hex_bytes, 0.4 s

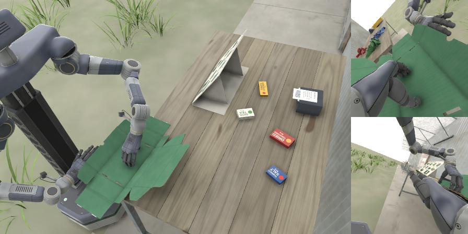R -546 1139 689, 11 78 62, 57 -56 60, 30, tips 55 104 74, 27 144 97, 5 153 102, -18 144 98, -39 121 88. L -301 1085 694, 0 100 -1, 51 1 86, 78, tips 15 1 124, 21 -93 126, 4 -92 124, -13 -95 121, -28 -96 107. Base. Camera 1922, -7 76 64, 100 9 0

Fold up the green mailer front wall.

5E19205D89D35A57BFB0F80080080080080080080080080080080080080280D7F28008008008008008002BD7F980280C8008008008017F4807800800800800800800800800800
